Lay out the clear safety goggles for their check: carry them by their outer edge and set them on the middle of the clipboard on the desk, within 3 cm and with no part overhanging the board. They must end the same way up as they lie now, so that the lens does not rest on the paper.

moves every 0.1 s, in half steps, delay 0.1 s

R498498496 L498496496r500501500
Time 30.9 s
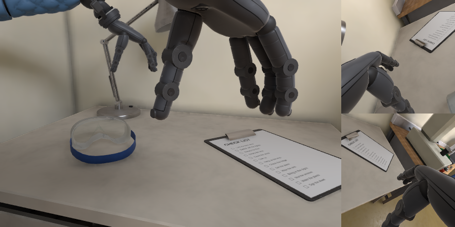C516 R517514312500600500594500533096t517487622i529606624m506607625r482607621e527448234 L478514431500600500406500467096t517513622i529394623m506393625r482393621e386479394

L489502486498504501500t500495502i499506501m500506500r501506500
L475512467496512502500t500489502i499511501m500512500r501512500
L469514459493520503500i499511501m500512500r501512500
L471514458490526507500i500505500m500511500r501510500
L473514462488528508500t500497500i500505500m500505500
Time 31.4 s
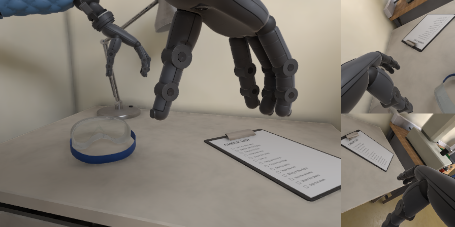C516 R517514311500600500594500533096t517487622i529606624m506607625r482607621e527448234 L473518424496600495402496480080t517502624i528406625m506406625r483406621e381479391

L473514462488530508500t500497500m500503500
L473514462487530506500m500501500
L471514463488530508500t500497500
L471516463488530508500t500497500i500502500m500502500
L474516464488530508500t500487501i499509501m500505500
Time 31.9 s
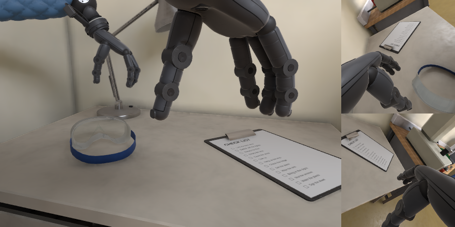C516 R517514311500600500594500533096t517487622i529606624m506607625r482607621e527448234 L465523414487598487401488510072t517498624i528409625m506409625r483409621e380480390

L474516464488530508500t499500500i500501500m500501500
L474518464488528508500t500502499i500498500m500499500
L474520464488528508500
L474520464488530508500
L474524464487530506500m500499500
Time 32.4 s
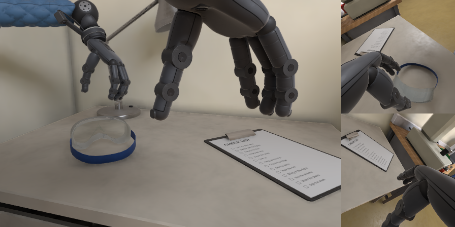C516 R517514311500600500594500533096t517487622i529606624m506607625r482607621e527448234 L458529404475595481409484538071t517497623i528410625m506410625r483409621e381482391

L475528466487528506500
L477526471492522506500
L481524478497512504500
L487516486498504501500
hold
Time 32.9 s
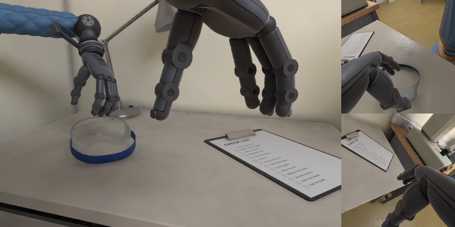C516 R517514311500600500594500533096t517487622i529606624m506607625r482607621e527448234 L452536398469593479417484554071t517497623i528410625m506409625r483409621e380482391

L499500498
L499498498
hold
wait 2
L498494496
hold
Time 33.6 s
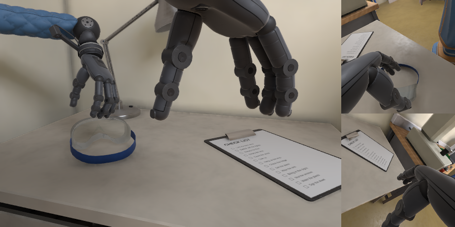C516 R517514311500600500594500533096t517487622i529606624m506607625r482607621e527448234 L452536398468593479417484554071t517497623i528410625m506409625r483409621e380482391

L498494496
hold
hold
L496508495
L489522492
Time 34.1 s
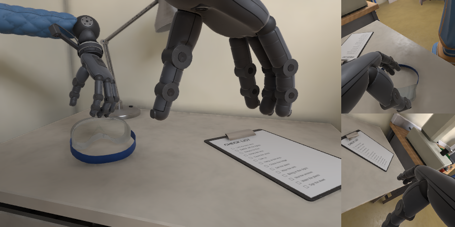C516 R517514311500600500594500533096t517487622i529606624m506607625r482607621e527448234 L452536397469593479417484554071t517497623i528410625m506409625r483409621e380482391

L486538489
L483546488t500496500i500502500m500503500r500503500
L483546488t500490500i499507500m500508500r501508500
L484540490t500487500i499511500m500512500r501512500
L487530491t500488500i499511500m500512500r501512500
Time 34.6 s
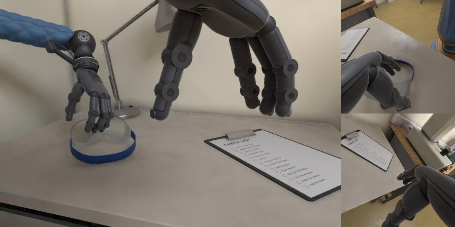C516 R517514311500600500594500533096t517487622i529606624m506607625r482607621e527448234 L448548395468593479417484554061t517492623i527414625m506414625r484414621e378481389

L492520493t500500501i500502500m500503500r500505500
L496508495t500494500i500502500m500501500r500505500
Lt500501500i500503500m500502500r500502500
L498496496t500497500i500505500m500505500r500503500
Lt500496500i499506500m500505500r500505500
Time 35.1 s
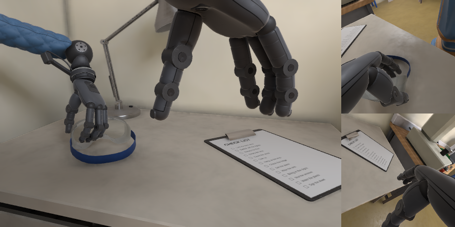C516 R517514311500600500594500533096t517487622i529606624m506607625r482607621e527448234 L447552394468593479417484554045t517484624i526422625m506423625r485424621e378481389

Li499506500m500505500r500505500
Lt500500499i499506500m500505500r500501500
Lt500501500i499506500m500505500
Li499507500m500505500
Li499507500m500505500
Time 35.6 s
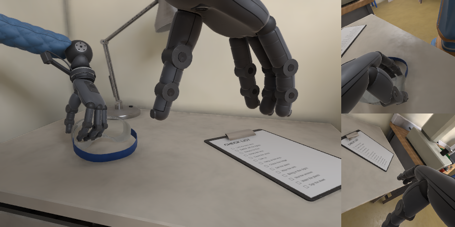C516 R517514311500600500594500533096t517487622i529606624m506607625r482607621e527448234 L447552394469593479417484554036t517483624i525431625m506430625r485426621e378481389

Li499507500m500500499
Li499507500m500499500
Lt500491498i500504498m500502499r500501500
Lt500485497i500506497m500506499r500502499
Lt500487498
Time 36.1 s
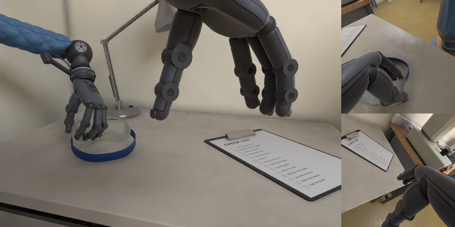C516 R517514311500600500594500533096t517487622i529606624m506607625r482607621e527448234 L447552394469593479417484554027t517480623i525441624m506433624r485427621e378481389

Li500503499
Lt500496500i500504500m500503500
Lt500495499i500504499m500503499
Lt500493498i500505498m500504499r500501500
L499496498t500491498
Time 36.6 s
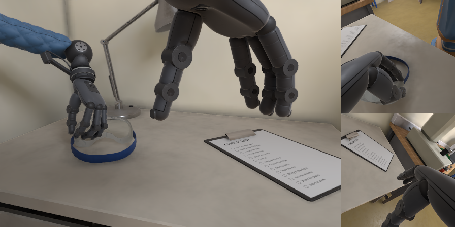C516 R517514311500600500594500533096t517487622i529606624m506607625r482607621e527448234 L447552394469593479417484554013t517471622i524445623m506438624r485428620e378481389

L499486498t500490498i500505499m500505499
L499472498m500505499r500501500
L505458497t500490498i499506499m500507499
L512452497t500490497i499506498m500507498r500502500
L516458497t500491497i499506498m500507498
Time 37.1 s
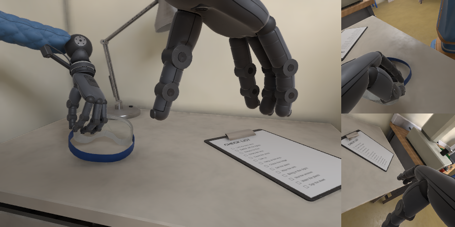C516 R517514311500600500594500533096t517487622i529606624m506607625r482607621e527448234 L448545394469593479417484554001t517463621i524450622m506443623r485429620e377480388

L516472497t501495499i500504500m500502500
L509486496t500508503i500495502m500498502r500501501
L501494497t500504503i500498502m500500502r500504501
Lt500502503m500502502
Lt500497501m500504501r500506500
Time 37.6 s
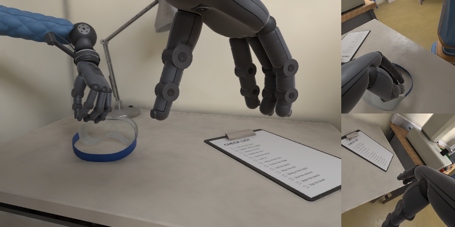C516 R517514311500600500594500533096t517487622i529606624m506607625r482607621e527448234 L450541394468593479417484554004t517466623i524448624m506445624r486432621e378480389

Lt500498500i500498500m500498500r501508500
L498494501503504496500t500505500i501488501m500489500r500502500
L499488507503512492500t500512500i502482500m500484500r499494500
L500486509503516488500t500516500i502480500m500482500r499491499
L499488507505518487500t500518500i502481500m500485500r499487500
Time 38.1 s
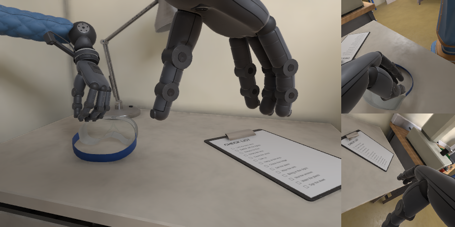C516 R517514311500600500594500533096t517487622i529606624m506607625r482607621e527448234 L450539395471594482420487558020t517472624i525436625m506435625r486434621e378481389

L499492507506520486500t500519500i502482500m500483500r498483500
L499492507506520484500i501487500m500485500r499484500
L497494508504520485500m500490500r499489500
L497494508506520486500
L498496510506520486500
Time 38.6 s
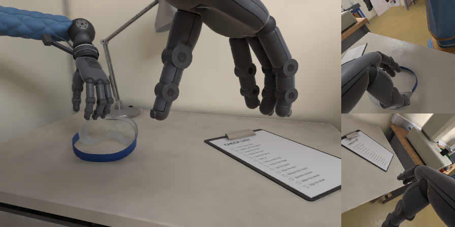C516 R517514311500600500594500533096t517487622i529606624m506607625r482607621e527448234 L451538398483598491431494572062t517492624i527414625m506414625r484414621e377483389

L498496510505520487500
L498498510505520487500
L497500508506520484500
L498500510505518487500
L499500512506516488500
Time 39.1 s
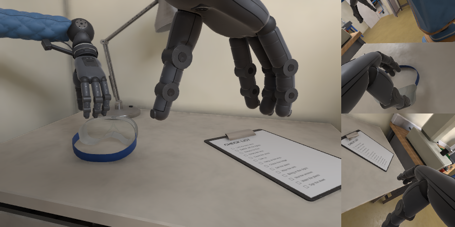C516 R517514311500600500594500533096t517487622i529606624m506607625r482607621e527448234 L451539402495600498445499584063t517493624i527414625m506413625r484413621e377485389

L500502509503512492500
hold
hold
hold
L498510496
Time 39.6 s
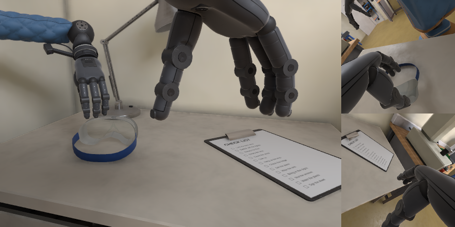C516 R517514311500600500594500533096t517487622i529606624m506607625r482607621e527448234 L451539404500600500451500587063t517493624i527414625m506413625r484413621e378485389

L498526496502498499500t500497500i500503500m500503500r500502500
L498538496t500492500i499508500m500508500r501508500
L497544495t500488500i499512500m500512500r501512500
L498538496t500489500i499511500m500511500r501512500
L498526496t500498500i500501500m500501500r501506500
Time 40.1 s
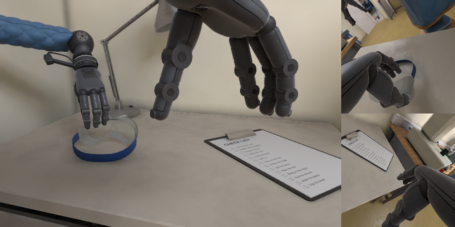C516 R517514311500600500594500533096t517487622i529606624m506607625r482607621e527448234 L451549403500600500451500587045t517485624i526423625m506423625r485422621e378486390

L498512496t501491498i500505499m500502499r500503500
Lt501482496i499510498m500505498r500503499
L499496498t502477494i499514497m500508498r500504499
Lr500505499
Lt501480495i499512497m500507499r500504499
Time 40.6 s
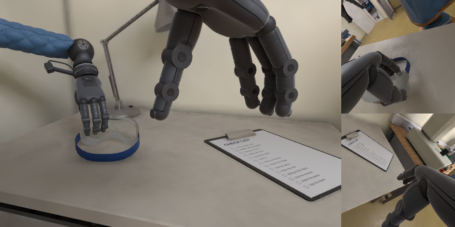C516 R517514311500600500594500533096t517487622i529606624m506607625r482607621e527448234 L451552403500600500451500587033t517477623i526428624m506427624r485427621e378486390

hold
Lt501480495
Li499512498
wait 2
L499484498
L499470498
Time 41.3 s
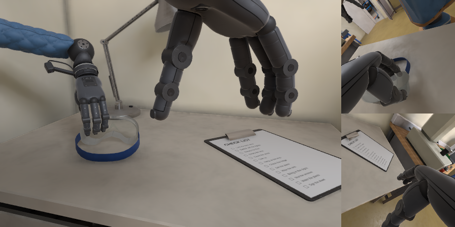C516 R517514311500600500594500533096t517487622i529606624m506607625r482607621e527448234 L451551403500600500451500587033t517478623i526429624m506428624r485427621e378486390

L505458497
L512452497
L516458497t502478494i499513497m500508498
L516470497
L509484496
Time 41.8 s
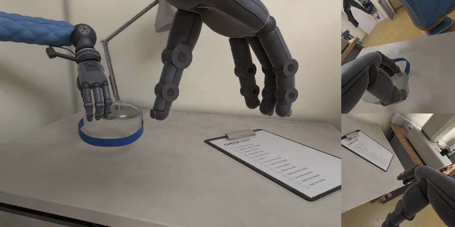C516 R517514311500600500594500533096t517487622i529606624m506607625r482607621e527448234 L454541403500600500451500587032t517477623i526430624m506428624r485427621e379486391

hold
hold
hold
L513496496
L532496493
L553496490500498500500
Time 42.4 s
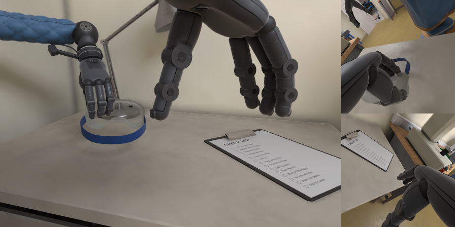C516 R517514311500600500594500533096t517487622i529606624m506607625r482607621e527448234 L457540403500600500451500587032t517478623i526430624m506428624r485427621e382486393

L571496486500494500500
L586496485500490500500t501481496i499510498m500506499
L594496484500486500500t501485497i499508498m500505499r500502500
L600496481501486497500t501483496
L600494481501486497500t501481495i499510497m500506498r500503500
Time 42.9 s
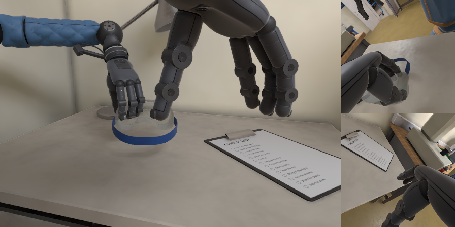C516 R517514311500600500594500533096t517487622i529606624m506607625r482607621e527448234 L479540399499600500443500582032t517478623i526430624m506428625r485427621e398493402

L600494481502486499500t502478495i499511498m500507498
L600494481502486499500t502477494i499512497r500504499
L599494484499484498500
L599494484501484497500e591524509
L598496482502486499500e590518503
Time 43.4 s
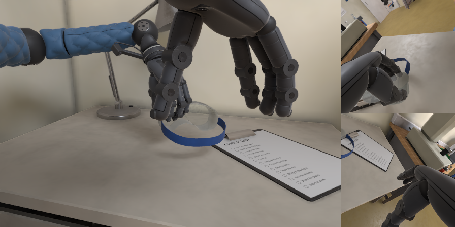C516 R517514311500600500594500533096t517487622i529606624m506607625r482607621e527448234 L507540395500600500432500574032t517477623i526430624m506428625r485427621e421502407

L600494481501486497500e592516498
L598496482501486497500e594514493
L598498482502486499500e593512486
L598498482502486499500e597508480
L596502483501488497500e590508475
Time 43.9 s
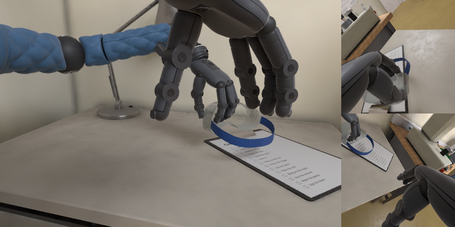C516 R517514311500600500594500533096t517487622i529606624m506607625r482607621e527448234 L535539391500600500423500564032t517477623i526430624m506428625r485427621e447505404

L583518484501490497500e583508474
L567532488
L541536493502498499500
L516534497
L504528498t502481496i499510498
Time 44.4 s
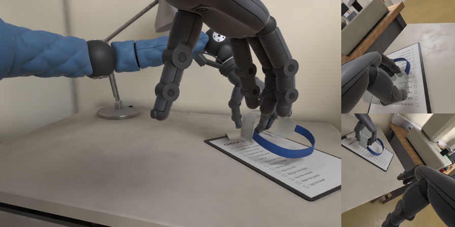C516 R517514311500600500594500533096t517487622i529606624m506607625r482607621e527448234 L554547388500600500419500559032t517477623i526430624m506428625r485427621e461508398

L499518498t502485497i500508498m500506498r500503500
L498508496
hold
Lt501484496
hold
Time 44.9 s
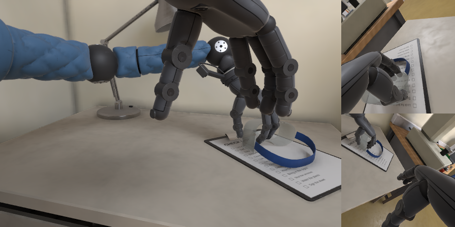C516 R517514311500600500594500533096t517487622i529606624m506607625r482607621e527448234 L554551388500600501419500559034t517479624i526429625m506428624r485428621e460509398

Lt500487498i500506499m500504499
Lt500496500i500502500m500501500r500501500
Lt500501500i500499500m500499500r500499500
Lt500501500i500499500m500499500r500498500
L497498499t500502500i500498500m500498500r500498500
Lt500502500i500498500m500497500r500497500
Lt500505500i500495500m500495500r500495500
Lt500504500r500496500
Li500496500
Lt499500500
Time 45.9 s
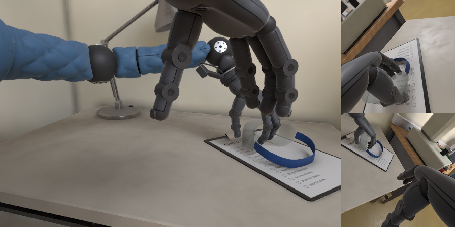C516 R517514311500600500594500533096t517487622i529606624m506607625r482607621e527448234 L554551388500600501419500559046t517485624i526423625m506422625r485422621e460509398

L499494498t499501500i500497500m500498500r500499500
L499480498t500507500i501492500m500493500r499493500
L498460496t500508500m500492500
L498436496m500494500
L498420496
L498412496i500499500
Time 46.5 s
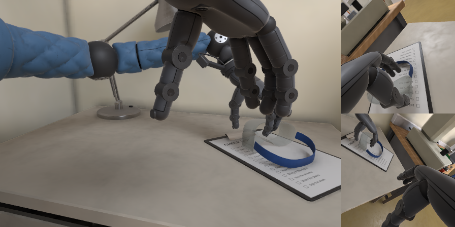C516 R517514311500600500594500533096t517487622i529606624m506607625r482607621e527448234 L554541388500600501419500559061t517492624i527415625m506415625r484415621e461505398

L498414496e517460494
L498430496
L498452496
L499476498
L499490498
